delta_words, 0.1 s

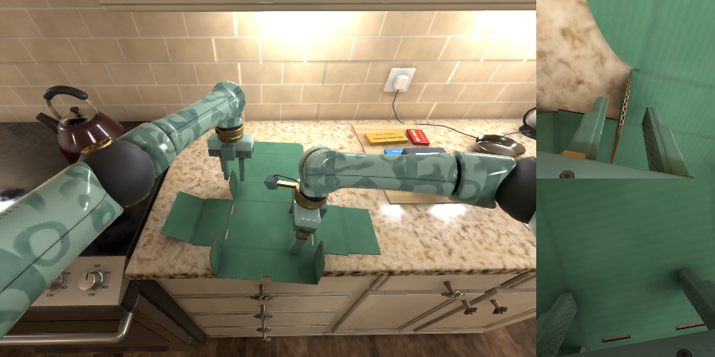R 64 494 309, -17 98 1, 6 0 100, 100. L -96 458 459, 0 99 -15, 100 -1 -9, 35. Base. Head 0 46. Camera 511, 0 72 70, 100 0 0

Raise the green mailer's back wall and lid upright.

R down 9 tipaway 1 open 1 L down 1 away 2 tipaway 0 B500500500
